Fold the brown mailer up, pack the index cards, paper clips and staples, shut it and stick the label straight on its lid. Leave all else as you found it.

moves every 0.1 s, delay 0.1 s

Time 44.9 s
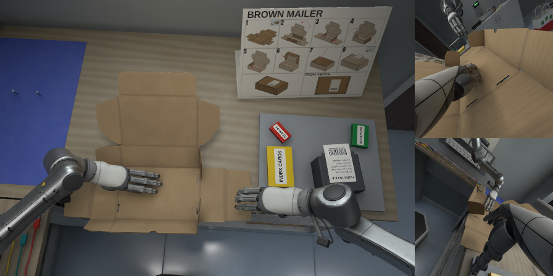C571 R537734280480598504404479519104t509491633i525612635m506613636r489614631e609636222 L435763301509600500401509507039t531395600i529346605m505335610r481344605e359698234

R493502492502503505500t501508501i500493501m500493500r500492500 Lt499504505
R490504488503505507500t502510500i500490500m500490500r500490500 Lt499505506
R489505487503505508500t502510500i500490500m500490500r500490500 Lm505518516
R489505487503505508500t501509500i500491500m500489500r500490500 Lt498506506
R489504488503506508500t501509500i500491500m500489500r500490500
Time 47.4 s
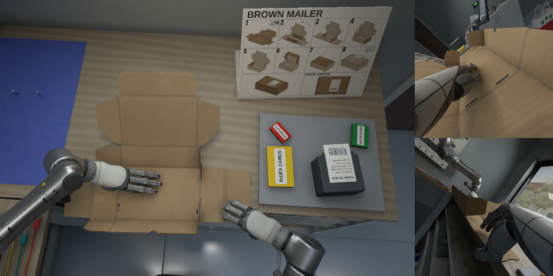C571 R519756277449579534434439543050t513518634i525583636m506584635r489584631e602687189 L435763301508600500401508507038t531393598i529346605m505334609r481344605e359698234

Lt499502503
Rt500501500
Lm505519517
R499495500
R500488500500498500500 Lt499503503
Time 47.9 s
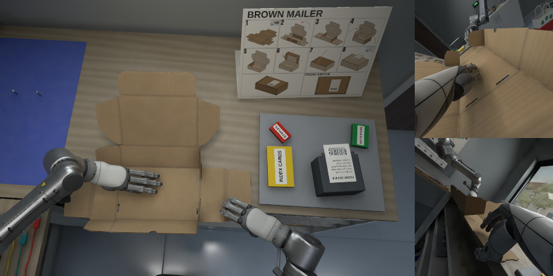C571 R519756278449579534434439543050t513518634i525583636m506584635r489584631e602687190 L435763301508600500401508507038t531393599i529346605m505334610r481344605e359698234

R500480500500495500500
R499474500500493500500 Lt499504504
R497470501500490500500 Lt499503504
R494466502500487500500 Lt499503504m504519517
R490465503500486500500 Lt499503504
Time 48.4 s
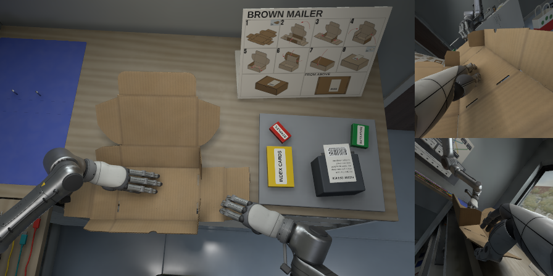C571 R518743278445579528429439535050t513518634i525583636m506584635r489584631e607678196 L435763301509600500401509507038t531394600i529346605m505334610r481344605e359698234

R487465503500486500500 Lt499504505
R483467503499488500500
R478469502499490500500
R474472501500492500500t500502499 Lt499505506
R473474502500493500500
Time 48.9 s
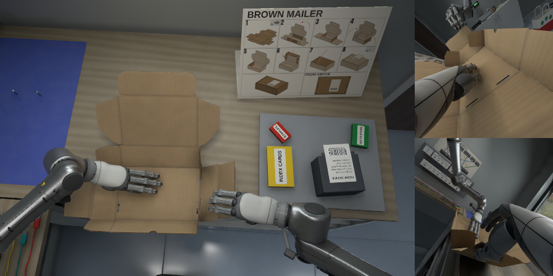C571 R509727279441579516423439519051t513517634i525583636m506584635r489584631e608663211 L435763301509600500401509507038t531394599i529346605m505334610r481344605e359698234

R470479501t501503499
R467483501500498500500 Lt498506506m505518516
R466488500 Lt498506507
R468492500
R470496500t500502500 Lt499505506
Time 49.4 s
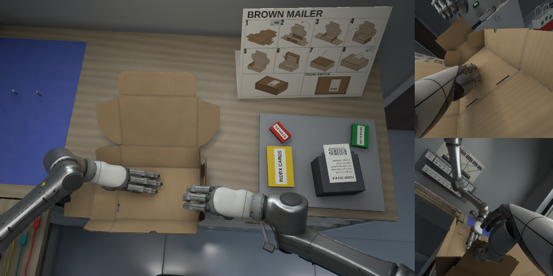C571 R493718280440579513422439515050t513518633i525583636m506584635r489584631e604660220 L435763301509600500401509507038t531395600i529346605m505335610r481344605e359698234

R472499500500500501500t500502501 Lt498506507
R479500500
hold
R505499500500499500500 Lt498507507
R522500500500497500500 Lt498507508
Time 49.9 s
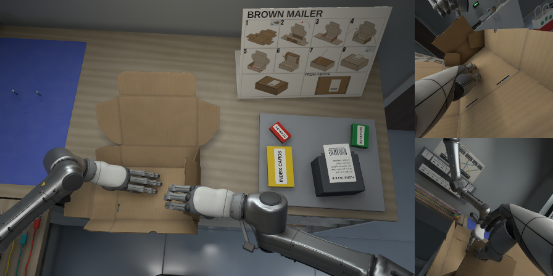C571 R483717280440579512423438515049t513518634i525583636m506584635r489584631e599665225 L435763301509600500401509507038t531394600i529346605m505335610r481344605e359698234

R532502501500495500500 Lm505517516
R536505501500495500500
R535509501500495500500
R533513502500494500500 Lm505517515
R530516503499494499500 Lt498507508
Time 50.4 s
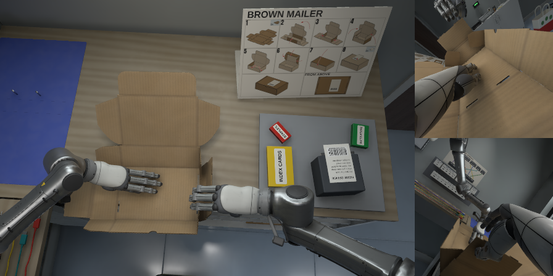C571 R501720280439579508422438508048t513519634i525583636m506584635r489584631e604658223 L435762301509600500401509507039t531395600i529346605m505335611r481344605e359698234

R527517505499495498500t500499499
R524518507500496497500t500499500
R523519508500496497500 Lm505516514
R517515507e494500510 Lt498508508
R508507503e496498507
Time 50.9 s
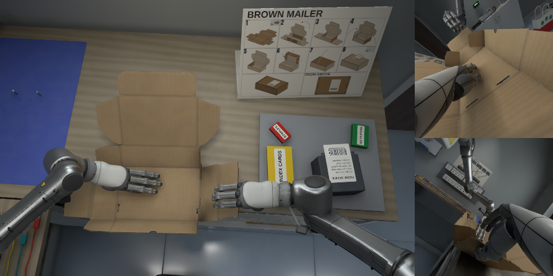C571 R515730283441580502420440502049t513518634i525583636m506584635r489584631e603657225 L435762301509600500401509507038t531395600i529346605m505335611r481344605e359698234

Re498499503 Lm505515514
R499499499500499499500 Lt498509510
hold
hold
R505504500500500502500 Lt498508509
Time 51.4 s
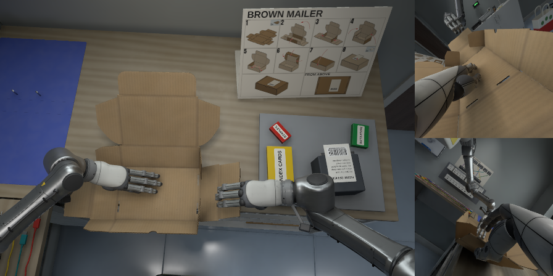C571 R516731284441581502419441501049t513518634i525583636m506584635r489584631e602656226 L435762301509600500401509507039t530396600i529346605m505335611r481344605e359698234

R510508499500500505500
R507506499
hold
Lm505514514
Lm505514513
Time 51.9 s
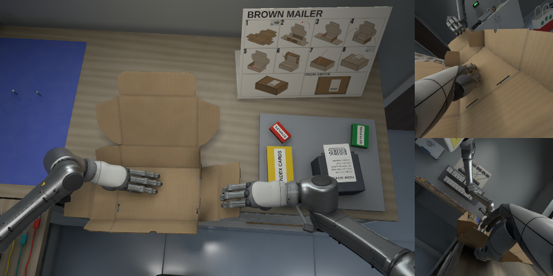C571 R519733284437578501422437501049t513518634i525583636m506584635r489584631e602659225 L435762301509600500401508507039t530396600i529346605m505335611r481344605e359698234

hold
Lm505514513
Rt501504500i500495500m500497501r500497500
Rt501505500i500494500m500496501r500495500
Rt501505500i500494500m500495500
Rt501505500i500493500m500494500r500495500 Lt498507508
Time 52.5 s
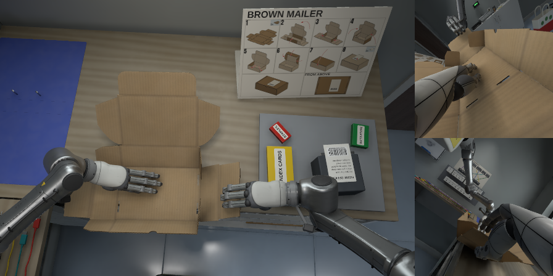C571 R519733284438578501422438501041t514522634i524578636m506581636r489581631e602659225 L435762301509600500401509507039t530396600i529346605m505335611r481344605e359698234

Rt501504500i500493500m500494500r500495500
Rt501504500i500493500m500494500r500495500 Lt498506507
Rt501504500i500493500m500494500r500496500 Lm505513512
Rt501504500i500493500m500494500r500496500 Lt499505506
Rt501505500i500493500m500494500r500496500 Lt499505505
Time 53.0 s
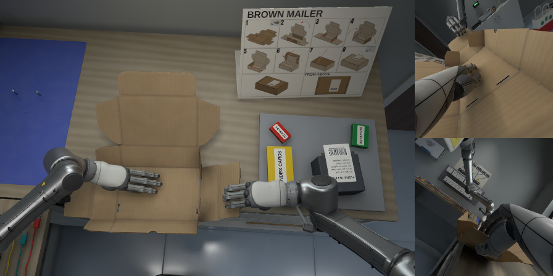C571 R519733284438578501422438501025t515528634i525568636m506571636r489574631e602659225 L435763301509600500401508507039t531395600i529346605m505335610r481344605e359698234

Rt501505500i500493499m500494499r500496500 Lt499504505
Rt501505500i500493499m500494499r500496500 Lt499504505
Rt501505500i500494500m500495500r500496500
Rt501505500i500495500m500496500r500496500 Lt499503503
Rt501505500m500495500r500496500 Lt499502503
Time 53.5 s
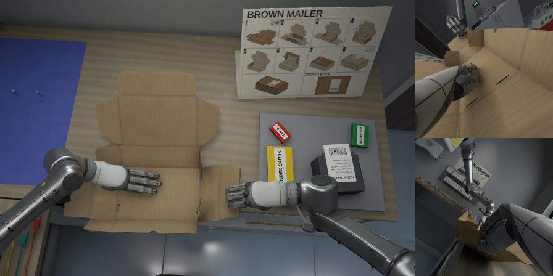C571 R519733284438578501422438501008t516536634i525558636m506562635r489567631e602659225 L435763301508600500401508507039t531395599i529346605m505334609r481344605e359698234

Rt501505500m500495500r500496500 Lm504515514
Rt500500499m500495500r500496500 Lt500502503
Rt501507498i499495498m500499499r500494500 Lt500500499
Rt502524491i497486494m500496497r500492500
Rt505538481i495478489m500492494r500491500 Lt500499499m504516515
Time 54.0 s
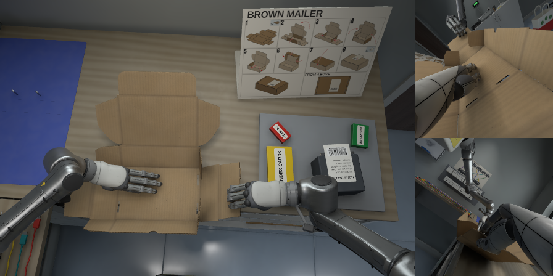C571 R519733284438578501422438501001t517539634i525556636m506556635r489561631e602659225 L435763301508600500401508507038t531394599i529346605m505334609r481344605e359698234

Rt505540477i494475486m499490494
R498498499500500496500t505539478i494474486m499489494r500493497 Lt500500501
R496497499500500488500t505539478r500491496 Lt499502503m504517516
R494496499500500483500t505539478m500490495r500492496
R493494499499500483500t505539478 Lt499502503m504517517
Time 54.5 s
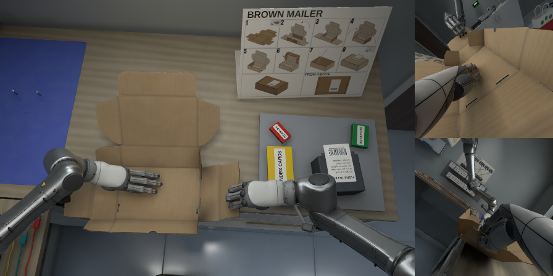C571 R518733284447585501416447501000t517542634i525555635m507555634r489555632e602656226 L435763301508600500401508507038t531394598i529346604m505333609r481344605e359698234

R492495499499500483500t505539478 Lt500501502
R491496500500500483500t505540478 Lt499503503
R491497500500500485500t505540477r500494497 Lt499503504m504517516
R492498500500500487500t505540477 Lt499505506
R493500500500500488500t505540477 Lt499504504
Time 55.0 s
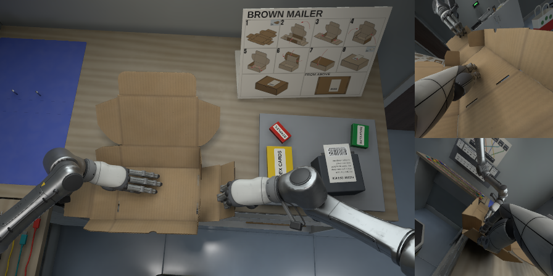C571 R515731284471596501404471501000t517542634i525555635m507555634r489555631e601642234 L435763301508600500401508507038t531394599i529346604m505334610r481344605e359698234

R493500500500500488500t505540477 Lt499504504
R492501500499500488500t505540478
R490502500499500488500t505540478 Lt499502503
R488504500500500489500t505540478 Lt499503505
R488505500500500492500t505540478m499492496r500494497 Lt499503504
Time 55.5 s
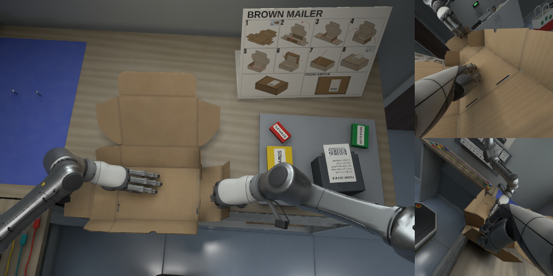C571 R512732284494600500400494502000t517542634i525554635m507555634r489554631e593630244 L435763301509600500401509507038t531394600i529346604m505334610r481344605e359698234

R489506500500500494500t504540478 Lt499504505
R489507500500500494500t504540478
R488507500500500493500t504539478r501493496
R488507500500500493500t504539478r501492496 Lt499505505
R490506500500500494500t504538478m498490494 Lt499505506
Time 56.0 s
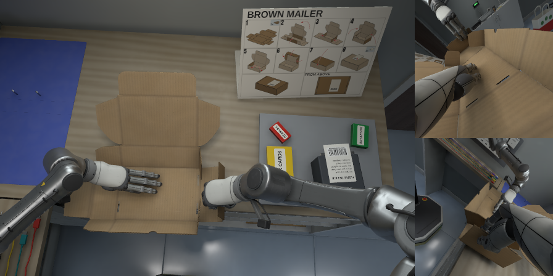C571 R508735284506600500400506502000t517542633i525555635m507556634r489556632e582623253 L435763301509600500401509507038t531394600i529346604m505334610r481344605e359698234

Rt504538479 Lm503517514
Rt504538479 Lt499504505
Rt504538479 Lt499505506
Rt504538479
Rt503538479 Lt498506506
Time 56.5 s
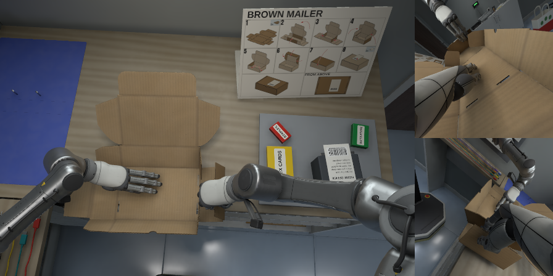C571 R507736284511599500401511502000t517542633i525555635m505556634r489556632e576620257 L435763301508600500401508507038t531394600i529346604m505335610r481344605e359698234

R498500500t501520492i497487494m501495497r500495498
R501499500500500502500t500501500i500499500m500499500r500499500 Lt498506507m504515515
R504497499500500504500t500499500i500501500m500501500r500501500 Lt498507508
R507495499500500507500 Lm504516516
R509494499500500508500t500500499i500501499m500501499r500501499 Lt498506507
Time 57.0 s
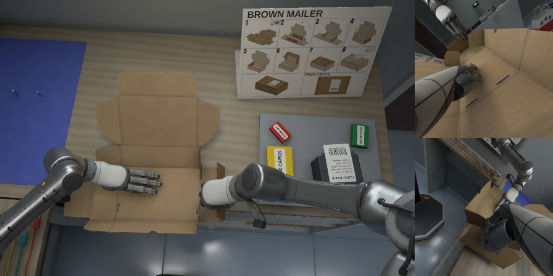C571 R508735284509600500400509501000t517540634i525556636m505557635r489557632e579621256 L435763301508600500401508507039t531395600i529346604m505334610r481344605e359698234

R511493499500501509500m500501500r500502500
R512490499500500509500t499497499i500505499m499505500r500505500 Lt498506507
R512487500500500509500t499492500i501512500m500509501r500510500 Lt498506506m504516515
R510482498500500508500t498489501i500514500m501511501r500514501 Lt498506507m504516514
R508476495500500506500t498489501i500513501m501512501r500508500 Lt499505506
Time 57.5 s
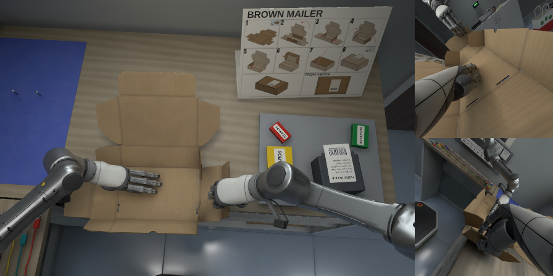C571 R513729284493600500400493502014t516534633i525565635m505564635r489565632e592627245 L435763301509600500401509507039t531395600i529346605m505334610r481344605e359698234

R501475491501504505500t498489500i499511500m501512500r500511499 Lt498506507
R491480488501510506500t498490500i500510500m501512500r499511499
R483487486501515506500t498489500i500511500m501512500r499512500 Lt499505506
R478494487502517506500t498489500i500511500m500511500r500512500 Lt498507508
R476499488502518505500i500508500m500508500r500509500
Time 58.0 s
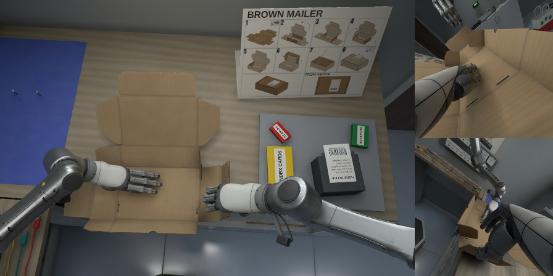C571 R510719279483598504403483517050t513517634i525583635m506583635r488583631e601625235 L435763301509600500401508507039t531395600i529346604m505335610r481344605e359698234

R475501488502518505500t499496500 Lt499506506
R475501489502518505500t500499500 Lt499505506
R475501488502518505500
R474502487502518504500 Lm504515514
R473504487502518503500
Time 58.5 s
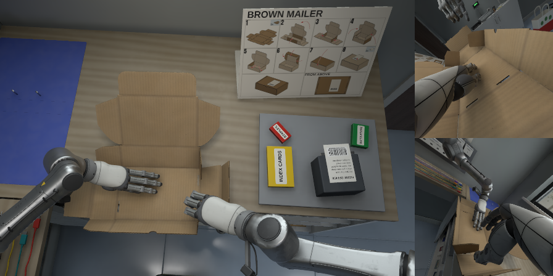C571 R498720274478597513414475545061t512512634i525589635m506589635r489590631e603638231 L435763301509600500401509507039t531395600i529346604m505335610r481344605e359698234

R472508487501519502500 Lt498506507
R470513486500519501500e476541517
R469518486499518499500 Lt498507507
R470523486498517497500
R476528488498514497500
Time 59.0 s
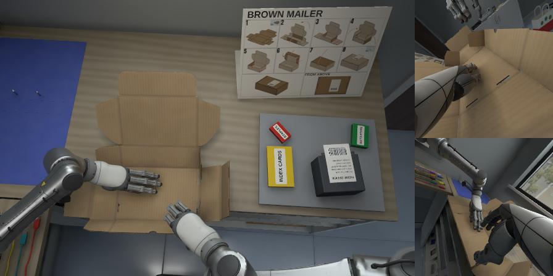C571 R482726267482596520437474573061t512512634i525589635m506589635r489590631e594658237 L435763301508600500401508507039t531395600i529346605m505335610r481344605e359698234

R486532493499508498500e478534503 Lt498508509
R495533500499502498500e487521499 Lt498509510
R498530505498500498500e491511501 Lt498507508
R498524511494499496500
R498517516490498493500 Lt500501502m504514514
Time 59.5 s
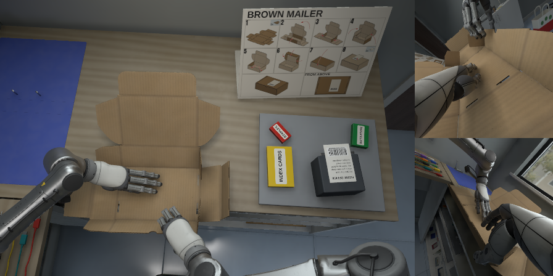C571 R477743266488598517444480580061t512512634i525589635m506589635r489590631e583674239 L435763301508600500401508507040t530396600i529346604m505335610r481344605e359698234

R497511520488498491500 Lt498505507
R497508521487498490500 Lt500499500
R497507520487497490500 Lt500501501m503515515
R498506519486497489500 Lm503515514
R499506514489497491500e473470526 Lt500501501m503515515
